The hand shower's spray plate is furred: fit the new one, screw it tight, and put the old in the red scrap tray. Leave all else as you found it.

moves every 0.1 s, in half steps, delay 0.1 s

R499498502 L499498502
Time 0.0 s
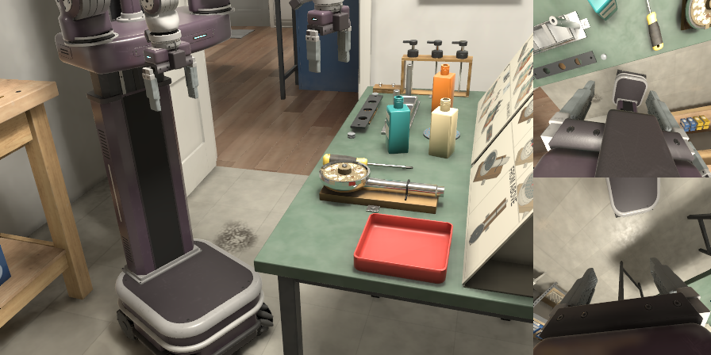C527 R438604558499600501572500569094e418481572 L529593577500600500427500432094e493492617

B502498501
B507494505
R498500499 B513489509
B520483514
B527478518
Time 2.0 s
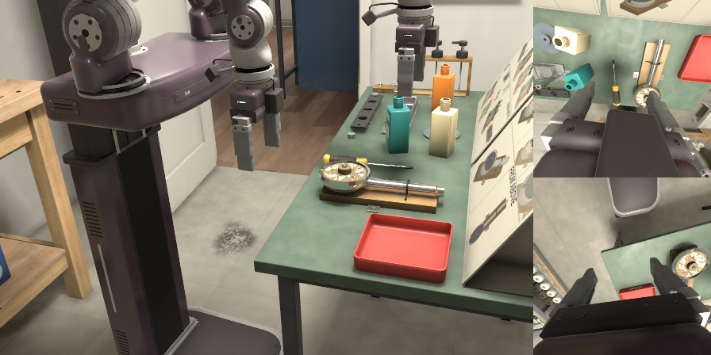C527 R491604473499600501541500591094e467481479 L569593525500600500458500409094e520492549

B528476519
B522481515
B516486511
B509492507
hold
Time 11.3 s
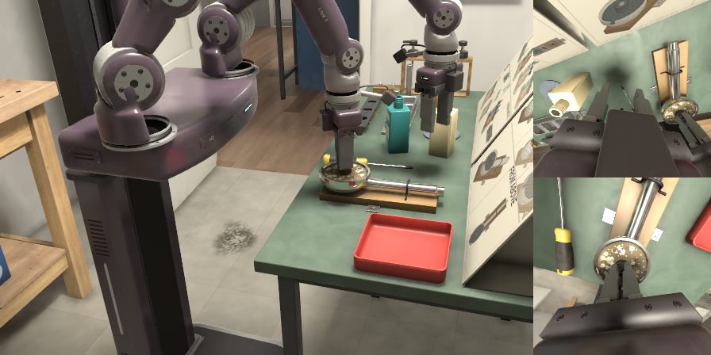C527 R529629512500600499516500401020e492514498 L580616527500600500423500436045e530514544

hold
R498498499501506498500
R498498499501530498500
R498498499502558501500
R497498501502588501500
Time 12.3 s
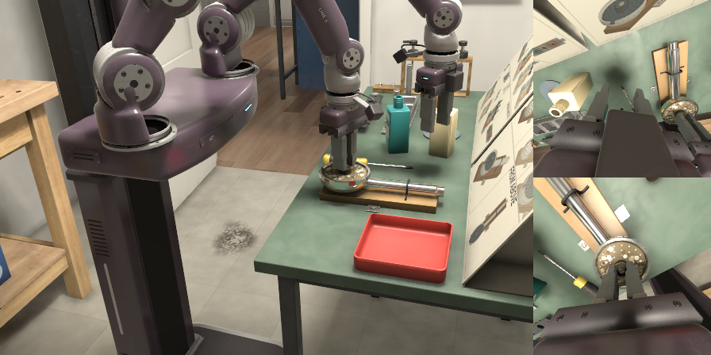C527 R529629512500600500421500438018e492514498 L580616527500600500423500436045e530514544

R498500499502618501500
R497498501500616500500
R497498501500616500500
R496498498501618498500
R496498498503618499500
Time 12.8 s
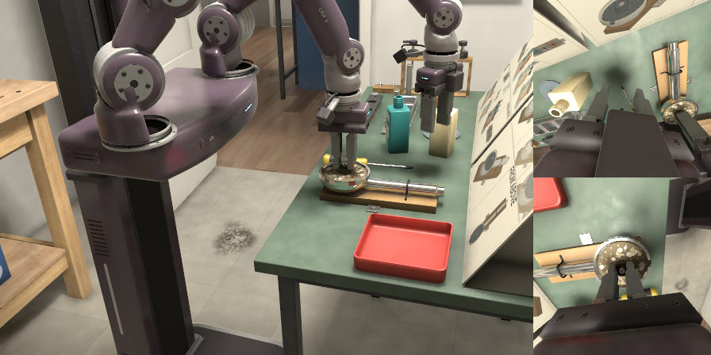C527 R529629512500600500415500552018e492514498 L580616527500600500423500436045e530514544

R498498499502616501500
R498498499502618501500
R497500501502618501500
R497500501500618500500
R498498499500618500500
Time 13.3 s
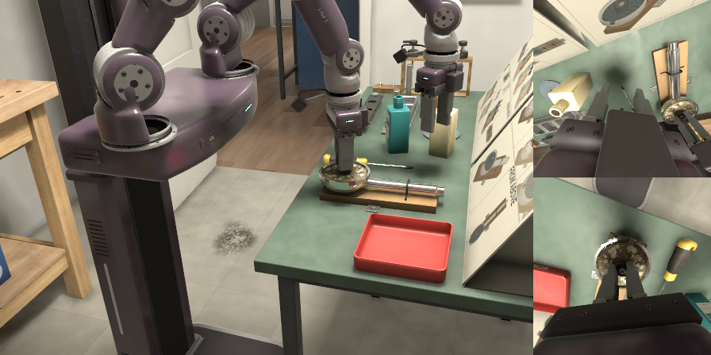C527 R529629512500600500509500600018e492514498 L580616527500600500423500436045e530514544

R498498499503618499500
R498498499503616499500
R498500499502618501500
R498498499500618500500
R496498500500616500500e505496503 Le500504500
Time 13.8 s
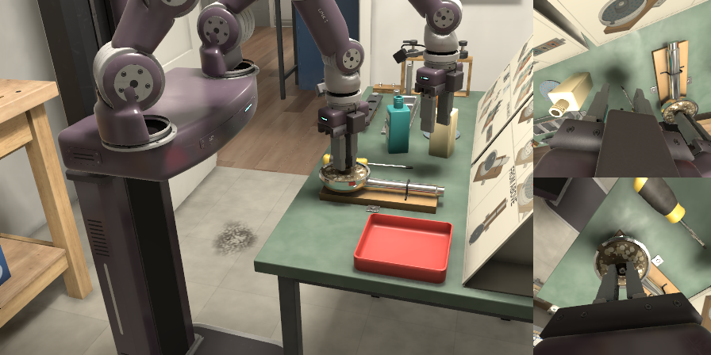C527 R529629512500600500593500536018e492514498 L580616527500600500423500436045e530514544

R496500500501616498500
R498500499503616499500
R498500499502614501500
R498498499500598500500
R497498501500576500482
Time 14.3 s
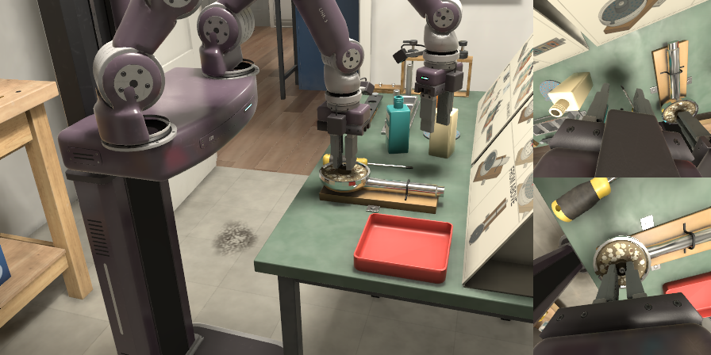C527 R529629512500600500582500443018e492514498 L580616527500600500423500436045e530514544

R497500501500542500500
hold
hold
R498500499501494498500
R498500499501470498500
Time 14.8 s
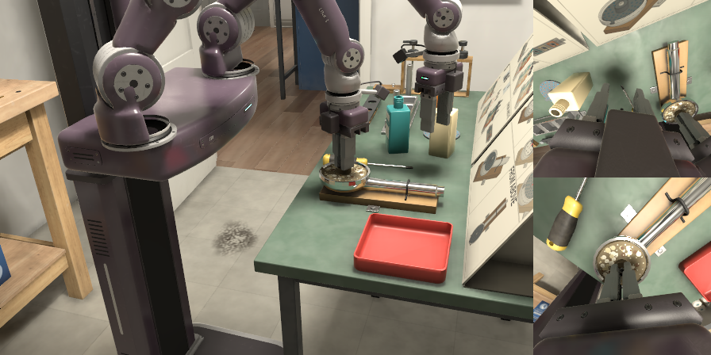C527 R529629512500600500557500418010e492514498 L580616527500600500423500436045e530514544

R498500499500442500500
R498498499498412499500
R498498499498392499500
R497498501498382499500
R497498501500382500500
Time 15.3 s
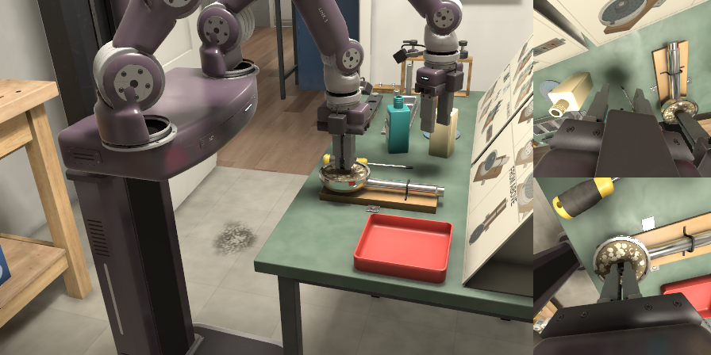C527 R529629512500600500594500466010e492514498 L580616527500600500423500436045e530514544

R497498501500384500500
R496498500500384500500
R496498500498384499500
R496498500498384499500
R496498500499384502500
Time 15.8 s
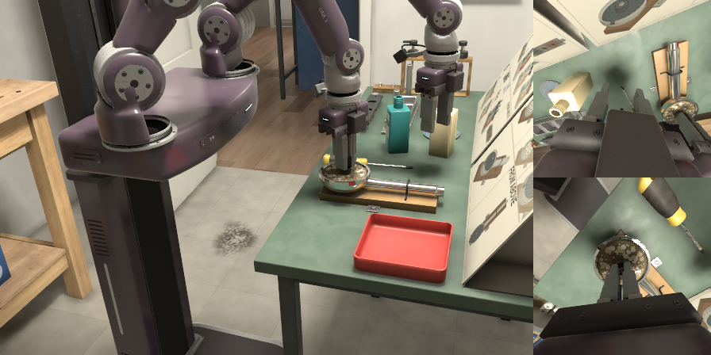C527 R529629512501600500572499569010e492514498 L580616527500600500423500436045e530514544

R496498500499382502500
R496498500497382501500
R494498499498382499500
R494498499498382499500
R495500497497382501500
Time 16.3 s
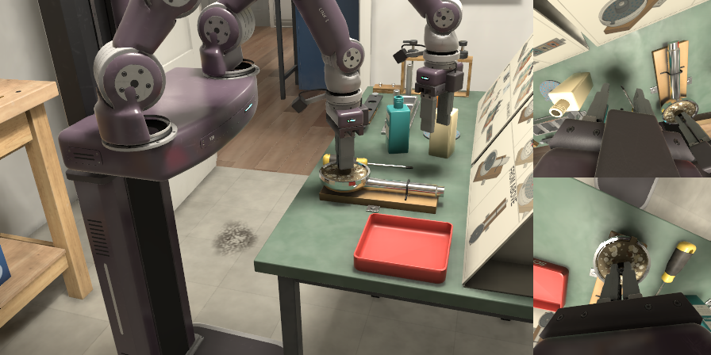C527 R529629512500600500471500596010e492514498 L580616527500600500423500436045e530514544

R495500497497382501500
R495498497497382501500
R495498497498384499500
R495498497498382499500
R496498498497382501500
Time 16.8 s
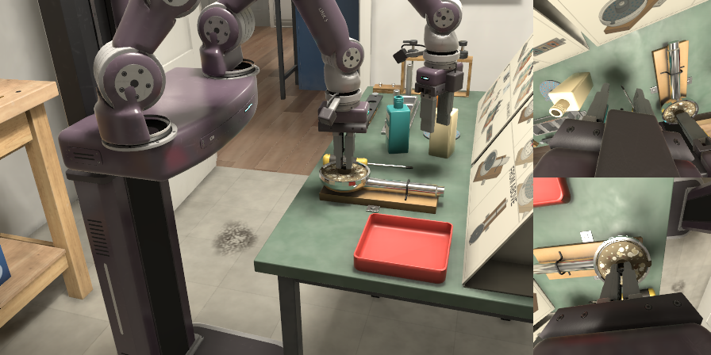C527 R529629512500600500401500517010e492514498 L580616527500600500423500436045e530514544

R497500496497382501500
R497500496500384500500
R497498496500382500500
R497498496498384499500
R497498496498388499500
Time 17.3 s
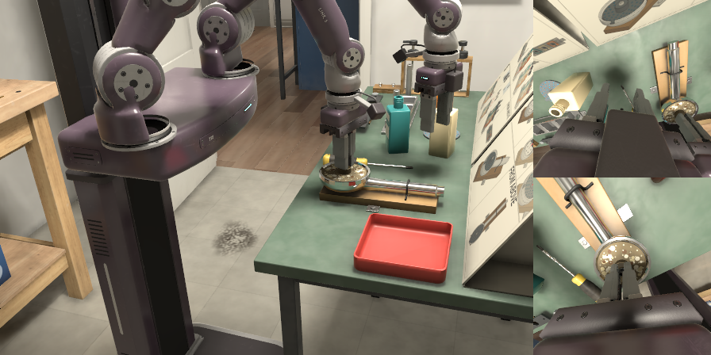C527 R529629512499600500441500419010e492514498 L580616527500600500423500436045e530514544

R498498499499402497500
R498500499499424497500
R498500499500456500500
hold
hold
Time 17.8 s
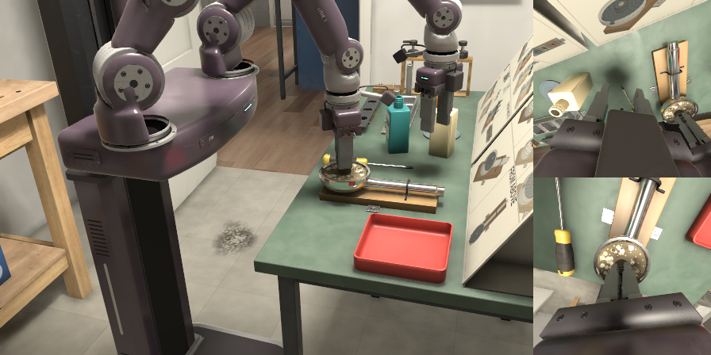C527 R529629512500600500516500401010e492514498 L580616527500600500423500436045e530514544

hold
R498500499500502500510
R498500499500502500508
hold
hold
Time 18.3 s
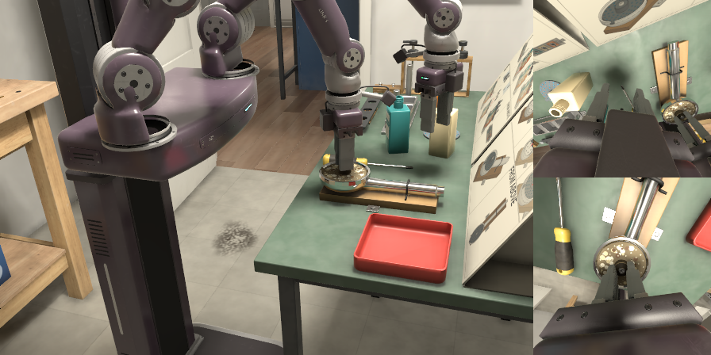C527 R529629512499600500516500401017e492514498 L580616527500600500423500436045e530514544

R496498498501516498500
R496498498501544498500
R498498499500574500500
R498498499500598500500
R498498499500612500500
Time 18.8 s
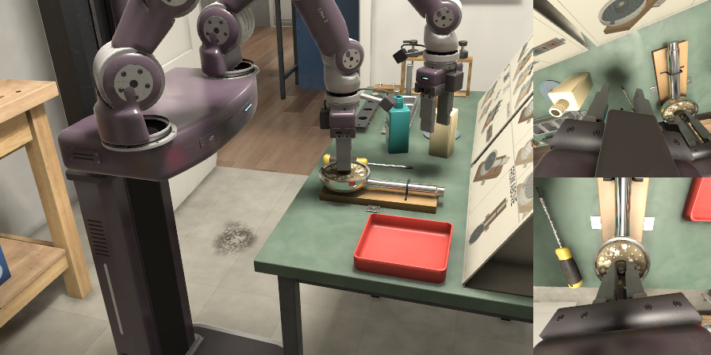C527 R529629512500600500465500406018e492514498 L580616527500600500423500436045e530514544

R497498501502616501500
R497498501502618501500
R498498499500620500500
R498498499500618500500
R498498499500616500500
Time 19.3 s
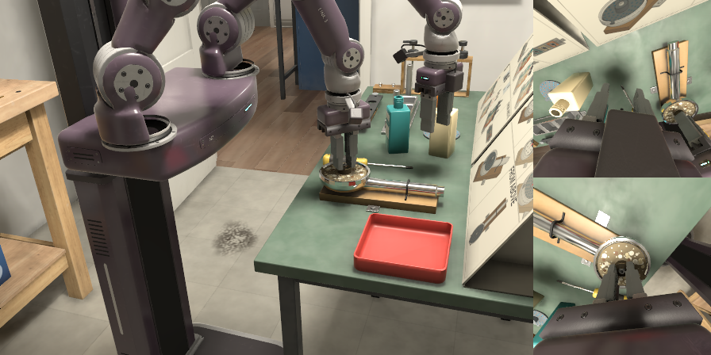C527 R529629512500600500402500479018e492514498 L580616527500600500423500436045e530514544

R498500499502616501500
R496500498502618501500
R496498498500618500500e506496501 Le501504498
R497498501500618500500
R497500501502618501500
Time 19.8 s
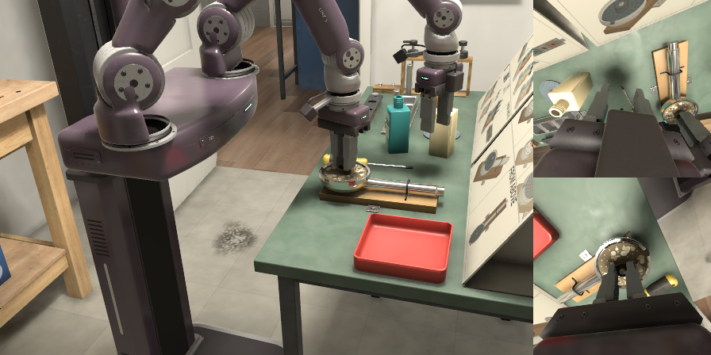C527 R529629512500600500437500578018e492514498 L580616527499600500423500436045e530514544

R498500499503618499500
R498498499501618498500
R496498498500618500500
R497498501502618501500
R498498499502620501500
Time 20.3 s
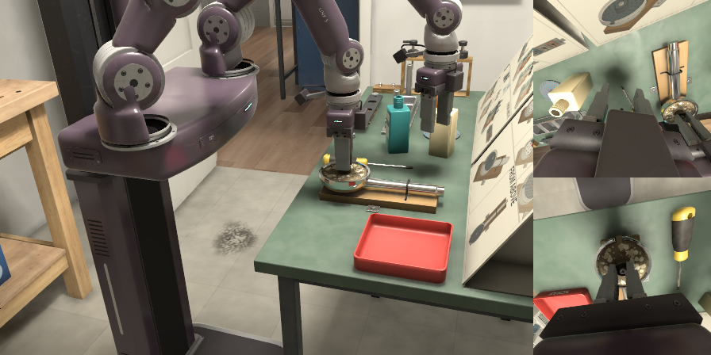C527 R529629512500600500551500586018e492514498 L580616527500600500423500436045e530514544

R498498499503618499500
R498498499501616498500
R498498499500618500500
R497500501502618501500
R497500501502618501500
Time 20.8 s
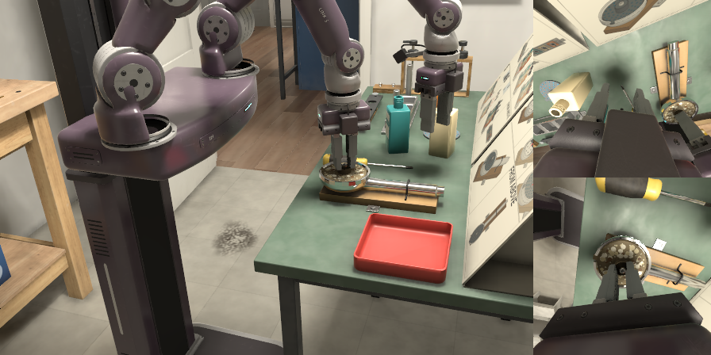C527 R529629512500600500600500503018e492514498 L580616527500600500423500436045e530514544

R498498499500618500500
R498498499500608500500
R497498501501588498500
R498500499501558498482
R496498498500526500500
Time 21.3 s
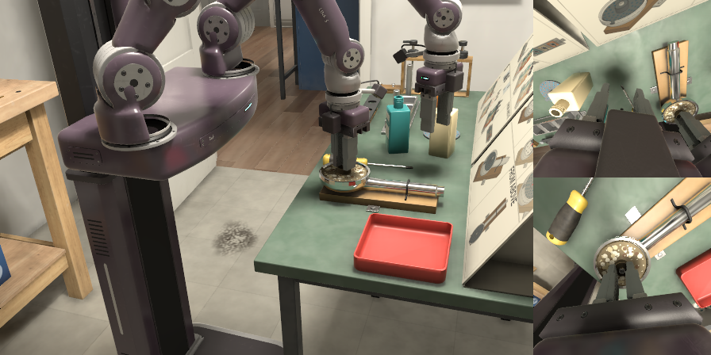C527 R529629512500600500561500420018e492514498 L580616527500600500423500436045e530514544

hold
hold
R496498498500482500500
R496498498500454500500
R496498498498426499500
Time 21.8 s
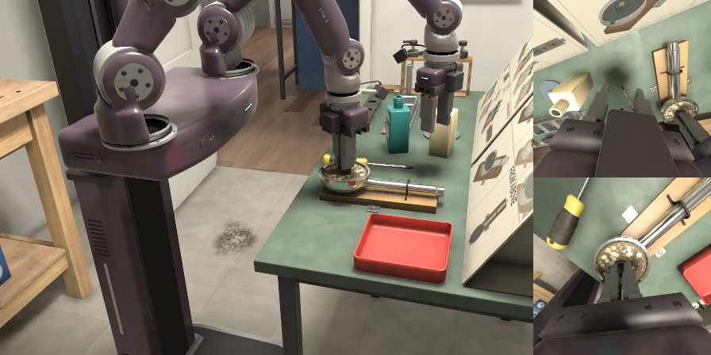C527 R529629512500600500568500426010e492514498 L580616527500600500423500436045e530514544

R496498498498402499500
R496498498500388500500
R496498498500384500500
R496498498498382499500
R496498498498382499500
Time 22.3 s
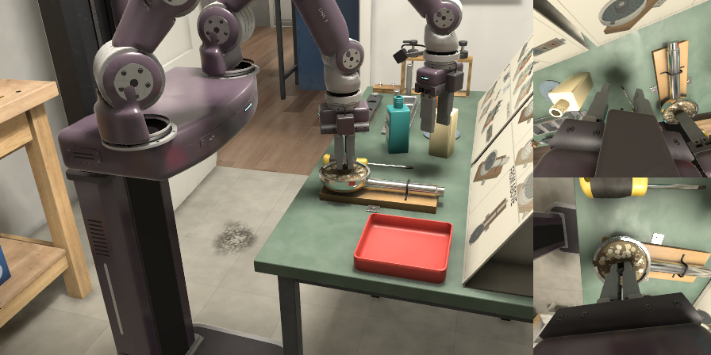C527 R529629512500600500598500519010e492514498 L580616527500600500423500436045e530514544

R496498498498382499500
R496498498499382502500
R496498498497382501500
R496498498498382499500
R496498498498384499500
